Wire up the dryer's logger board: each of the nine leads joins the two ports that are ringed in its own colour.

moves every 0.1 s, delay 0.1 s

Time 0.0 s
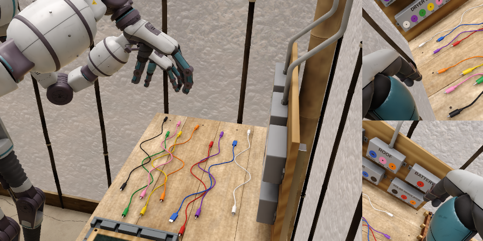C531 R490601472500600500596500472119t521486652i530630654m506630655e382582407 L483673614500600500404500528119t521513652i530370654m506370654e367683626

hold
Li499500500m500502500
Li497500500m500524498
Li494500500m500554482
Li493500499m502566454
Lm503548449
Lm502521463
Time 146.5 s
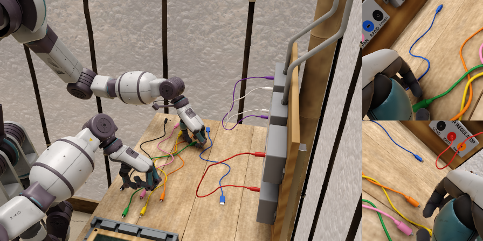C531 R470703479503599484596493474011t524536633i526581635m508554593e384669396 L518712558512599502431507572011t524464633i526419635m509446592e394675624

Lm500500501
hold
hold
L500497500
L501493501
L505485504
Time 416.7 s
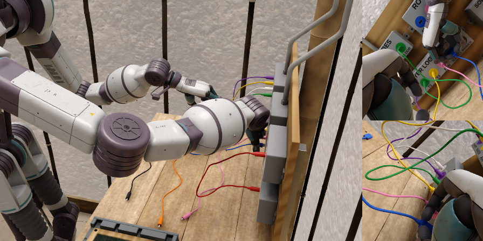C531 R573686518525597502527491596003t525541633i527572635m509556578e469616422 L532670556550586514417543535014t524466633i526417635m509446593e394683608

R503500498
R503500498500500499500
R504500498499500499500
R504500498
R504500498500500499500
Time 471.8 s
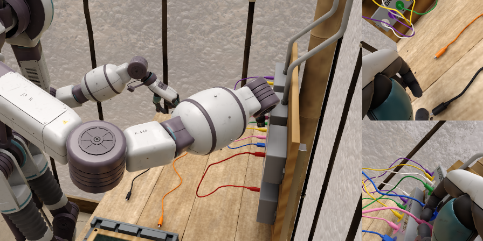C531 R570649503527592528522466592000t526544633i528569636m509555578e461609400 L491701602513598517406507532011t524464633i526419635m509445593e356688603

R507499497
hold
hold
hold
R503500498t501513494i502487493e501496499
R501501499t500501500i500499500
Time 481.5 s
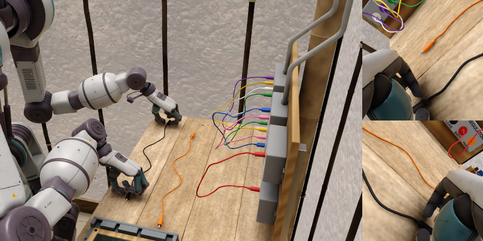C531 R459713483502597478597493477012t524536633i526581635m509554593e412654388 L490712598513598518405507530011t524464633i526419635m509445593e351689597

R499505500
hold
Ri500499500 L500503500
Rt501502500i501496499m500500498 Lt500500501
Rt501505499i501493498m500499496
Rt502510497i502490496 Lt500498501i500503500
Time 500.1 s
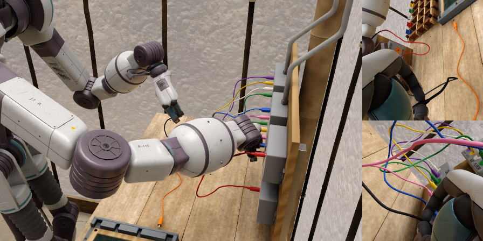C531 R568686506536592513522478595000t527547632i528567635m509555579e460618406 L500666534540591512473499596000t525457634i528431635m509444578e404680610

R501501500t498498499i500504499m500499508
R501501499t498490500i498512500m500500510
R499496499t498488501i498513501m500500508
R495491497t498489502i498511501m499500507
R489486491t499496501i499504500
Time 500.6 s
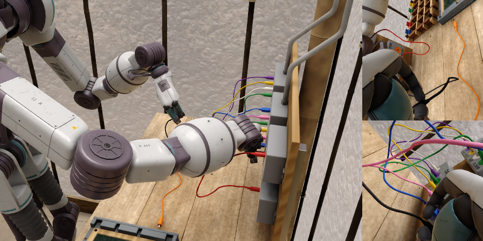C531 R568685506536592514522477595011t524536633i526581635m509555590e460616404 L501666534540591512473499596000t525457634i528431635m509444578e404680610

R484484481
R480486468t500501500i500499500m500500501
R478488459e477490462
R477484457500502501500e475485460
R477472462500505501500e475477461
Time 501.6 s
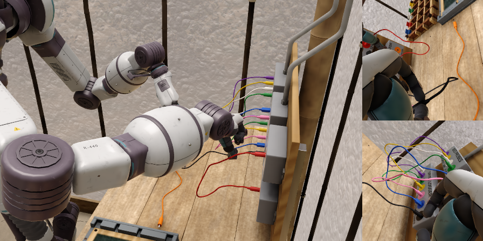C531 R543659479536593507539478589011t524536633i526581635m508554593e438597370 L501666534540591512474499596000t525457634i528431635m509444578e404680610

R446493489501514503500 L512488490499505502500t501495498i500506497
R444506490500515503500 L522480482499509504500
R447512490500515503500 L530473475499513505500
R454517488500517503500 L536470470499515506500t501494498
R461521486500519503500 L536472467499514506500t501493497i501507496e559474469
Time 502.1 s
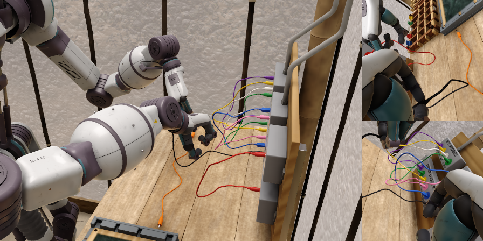C531 R516661473532595498562480576011t524536633i526581635m508554593e420601359 L512656524535593504491499600000t525457634i527431635m509444578e425672603

R467522485500520503500 L535476463499513506500t502491497i502508495e553474465
R472521485500520503500 L534480460499512505500t502490496i502509494e548474464
R477522485500520503500 L533486458499511504500t502489496i502511494e545469475
R480524485500520503500 L532493456499510503500t501488495i502512493e541466484
R483523484500520503500 L531499457499508502500e538464492
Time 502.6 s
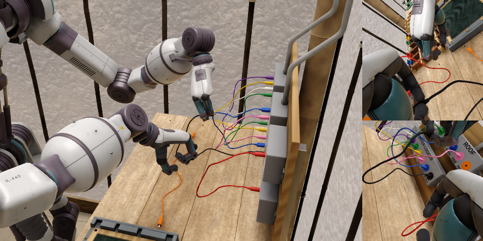C531 R502672465525596489585483550011t524536633i526581635m508554593e411608357 L528648504527596497512500599000t525457634i527431635m509444578e450657589

R485523485500520503500 L530506457499507502500e533465492
R486524485499520503500 L527519460499505502500e525472492
R487524485499519503500 L525527463498504501500e520477493
R487524484499519503500 L521537471e510490491
R488526484499520503500 L517542478
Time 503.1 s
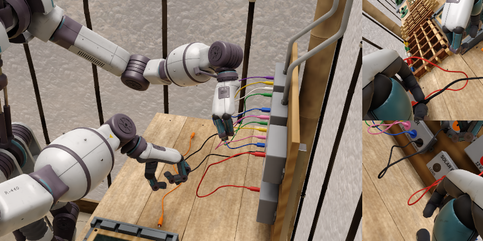C531 R494684457515597482598488518011t524536633i526581635m508554593e409616359 L541657484522597494520501598000t525456633i527430635m509444578e463643584

R488525485499520503500e501515507 L515544482
R488527485500520503500e501515507 L514543485
R489529485499519503500e500516506 L514542490
R489532486499517503500e499518508 L514541493500500499500
R493525491499511502500e499513506 L518532494
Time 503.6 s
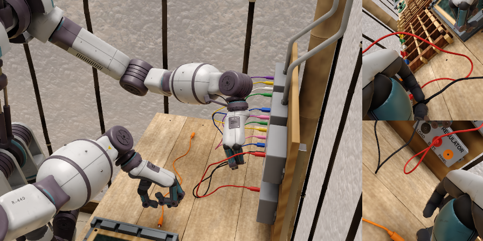C531 R488698449504598479599493485011t524536633i526581635m508554593e409624363 L548678477522597493521502598000t525456633i527430635m509444578e461646575

R497517497 L521521492
R499510500 L517512493
L512505495
L506500498
Lt501492497i502509495
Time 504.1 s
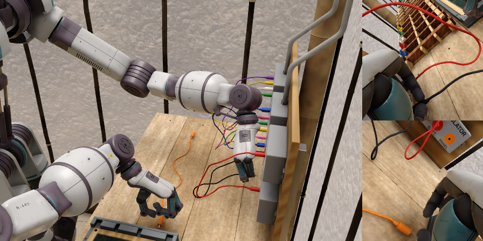C531 R487703448502598478598494481011t524536633i526581635m508554593e408626364 L556683474523597493521502598000t525456633i527430635m509444578e464643568

Lt500496498i501506496
L500500500
hold
L501500499t501495498
L503501499500501499500
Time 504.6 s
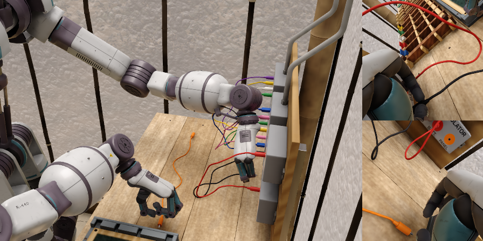C531 R487703448502598478598494481011t524536633i526581635m508554593e408626364 L556684474523597493520502598000t525457633i527431635m509444578e464643568

L505502499500502498500
L507503498500503498500
L507503498500503499500
L506501498500502499500
L504500499
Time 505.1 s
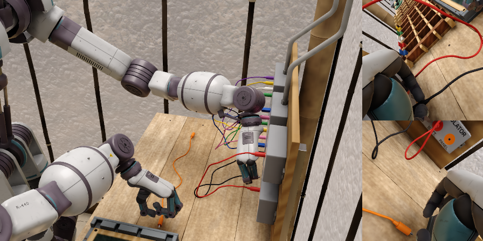C531 R487703448502598478598494481011t524536633i526581635m508554593e408626364 L559685473525596492525501597000t525457633i527431635m509444578e465641566

hold
L502499500
L503500500
hold
Lt500493497i501507496
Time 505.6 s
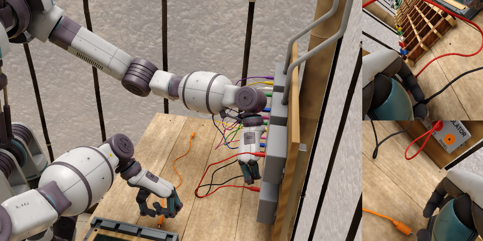C531 R487703448502598478598494481011t524536633i526581635m508554593e408626364 L560685472526596492525501597000t525457633i527430635m509444578e466640565

L501500500t500492497i501508496
Lt500491497i502509495
Lt500490496i502510494
Lt501489495i503511493
L500500500499502496500t500490496i502511494
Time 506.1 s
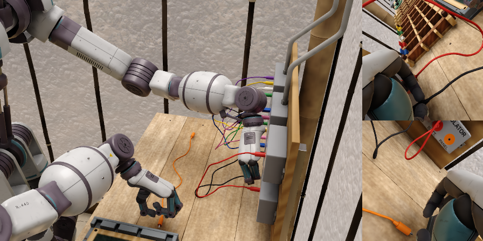C531 R487703448502598478598494481011t524536633i526581635m508554593e408626364 L560685472526596492525501597000t525457633i528430635m509444578e466640565

L500499500498503493500t500491496i501510494
L500498500498503493500t499492497i500508495
L501496500t501492496i502509494
L501495499i502509495
L501496499t500492496
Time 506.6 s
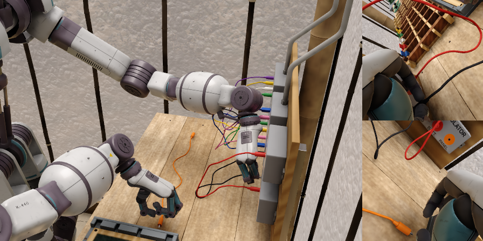C531 R487703448502598478598493481011t524536633i526581635m508554593e408626364 L560684472533594489528501596000t525457634i527430635m509444578e464643568

hold
hold
hold
hold
L501499499500500499500t500486493i502514491m500501501
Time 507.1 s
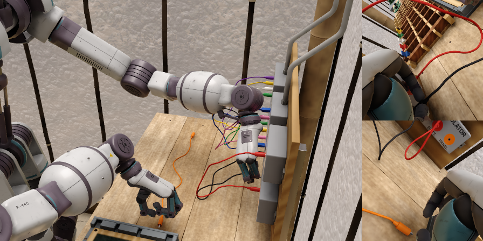C531 R487703448502598478598494481011t524536633i526581635m508554593e408626364 L560683472533594489528501596000t526457634i528430635m509444578e464643568

L502499499499500498500t501478488i504521486m500501502
L504499499499500498500t502475486i505522484m500500501
L505499499t502474485i506523484
L507498498m500500499
L507499498i505524484m500500499
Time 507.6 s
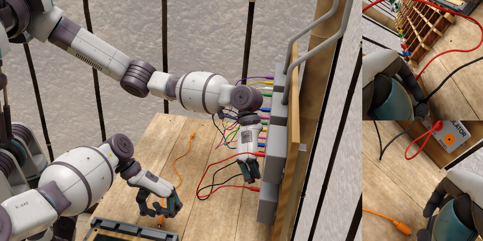C531 R487703448502598478598493481011t524536633i526581635m508554593e408626364 L561683472534593488528502596000t526457634i527430635m509444580e464643567

L508499499
L507499499
hold
hold
hold
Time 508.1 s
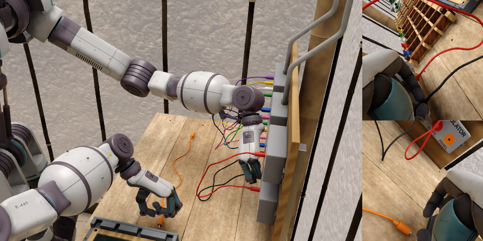C531 R487703448502598478598493481011t524536633i526581635m508554593e408626364 L562683472534593488528502596000t527457634i528431635m509444579e465642566

L503499500t499480489i503518488
L501500500t500493497i501507497
L500500500t500501500i499500500
Li499499500
L498501501t500501500
L494503502t500501500i500499500
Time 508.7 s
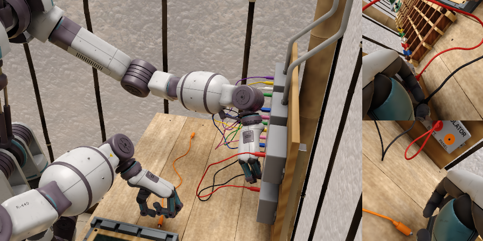C531 R487703448502598478598494481011t524536633i526581635m508554593e408626364 L562683472535593488528502596001t527458634i527430636m509444579e464642567

L491504503t500503500i500497500
L490504503t499505499i500493499m500501504
L494502503t498504499m500500507
L498500502t498500499i499497500m500500507
Lm500500508
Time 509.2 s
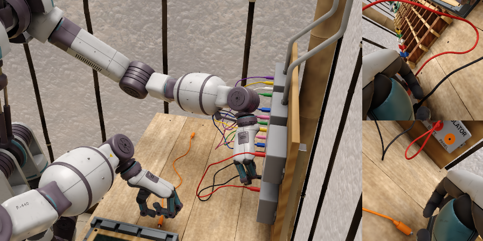C531 R487703448502598478598494481011t524536633i526581635m508554593e408626364 L559685473535593488528502596008t526463634i527423635m509445584e462645570

Lt499498500m499500506
Lm499501505
Lt499496500i500503500m500500503
Lt500495500i501505500
Li501505500m500500501
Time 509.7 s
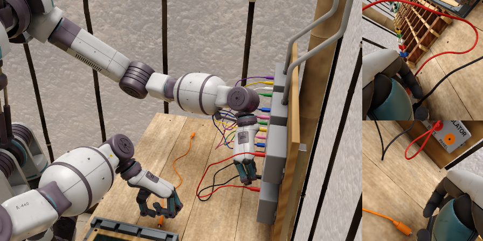C531 R487703448502598478598494481011t524536633i526581635m508554593e408626364 L559685473535593488528502596004t524459633i526424635m509446592e462645570

Lt500497500i501505500
Lt499497500i500505500
Lt499497500i500505500
Lt500496500i500505500
Lt501497498i501504498
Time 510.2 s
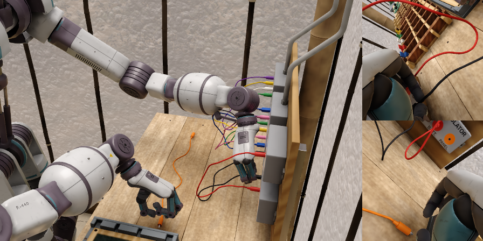C531 R487703448502598478598494481011t524536633i526581635m508554593e408626364 L559684473535593488528502596000t524455634i527432636m508446593e462645570

L500500500t502490494i502510494m500500497
Lt502483491i503516490m500501496
Lt502482491i503517490
Lt502483491m500500496
Li502516490m500500496
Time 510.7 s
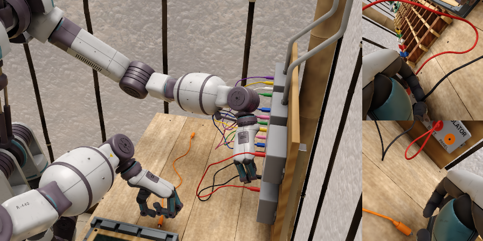C531 R487703448502598478598494481011t524536633i526581635m508554593e408626364 L559685473535593488528502596000t525453633i529433635m508446588e462645570

Lm500500496
L501500499m500500496
L505500499m500500496
L508500499
L510499499m500499497
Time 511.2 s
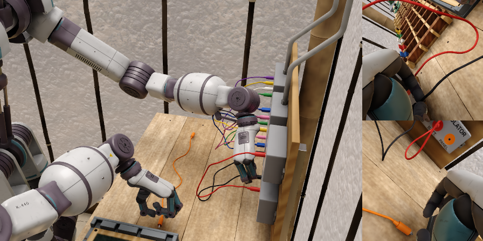C531 R487703448502598478598494481011t524536633i526581635m508554593e408626364 L559685473534593488528502596000t525453633i528433635m508446582e463645569

L512499498
L514499498
L513499498m500499498
L514501497
L514501498
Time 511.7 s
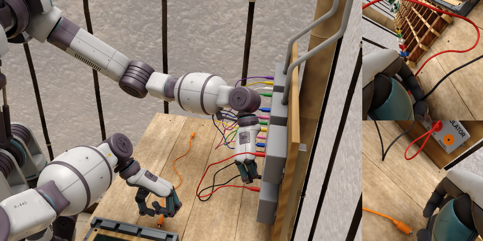C531 R486702448503598478598493481011t524536633i526581635m508554593e408626364 L560685473535593488528502596000t527453632i528434634m508444579e463644568

L514501500
hold
L514500499
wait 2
L508500499t500486493i502513493m500500501
L502500500t498495497i500502497m500501506
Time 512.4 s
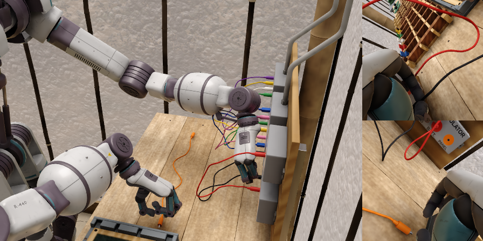C531 R486702448503598478598493481011t524536633i526581635m508554593e408626364 L560685473535593488528502596000t527453632i528434634m508444578e463644569

L501500500t498507501i499490501m500500507
L501500500t498511502i498486501m500502510
L499496499t498512503i498486502m500501509
L495491500t498507501i498493501m500500507
L491482501t499502499i499499500
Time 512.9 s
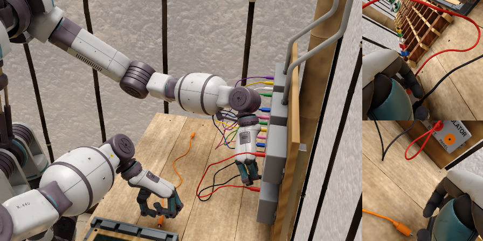C531 R487703448502598478598494481011t524536633i526581635m508554593e408626364 L559684473535593488528502596011t524464634i526419635m508446591e463645570

L487474503
L484466504
L481461505t501499500
L479458508500499500500
L476458511500497500500
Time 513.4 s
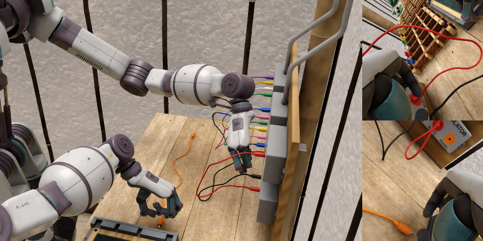C531 R487703448502598478598494481011t524536633i526581635m508554593e408626364 L552669475535593488528501596012t524464633i526419635m508445593e462645577

L474458515500496501500
L472459518499495501500
L470464524499494502500
L468471529499492502500
L468479533499490502500
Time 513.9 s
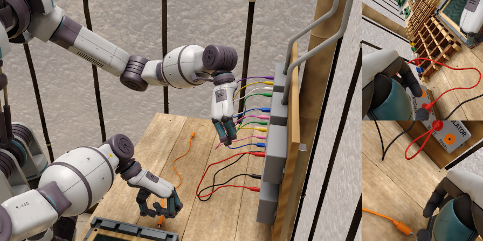C531 R487703448502598479598494481011t524536633i526581635m508554593e408626364 L538650484535593491519502598011t524464633i526419635m508445593e459647590

L470486533499489501500
L477493527499491501500
L485496518500494501500
L493498509
hold
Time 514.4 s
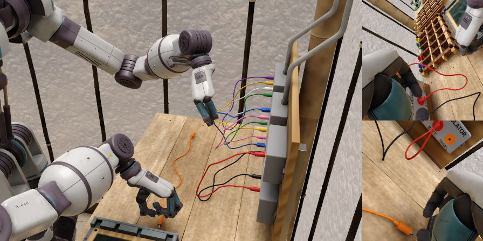C531 R487703448502598478598494481011t524536633i526581635m508554593e408626364 L526644498536593495505504600011t524464633i526419635m508445593e452650602

hold
hold
hold
Le499504496
Le495512486
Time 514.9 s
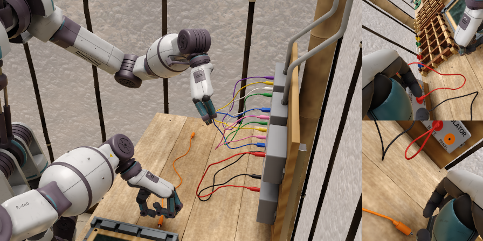C531 R487703448502598478598494481011t524536633i526581635m508554593e408626364 L526644498535593495505504600011t524464633i526419635m508445593e452651601

L500501499e492519476
Le490520471
L500500499500500500500e491517473
Le495510484
hold
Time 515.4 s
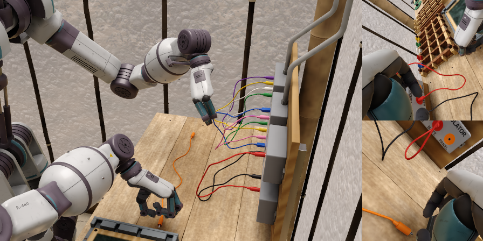C531 R487703448502598478598494481011t524536633i526581635m508554593e408626364 L526644498535594494505504600011t524464633i526419635m508445593e448659590

hold
hold
hold
hold
L494497504500498500500
L488495510500496500500
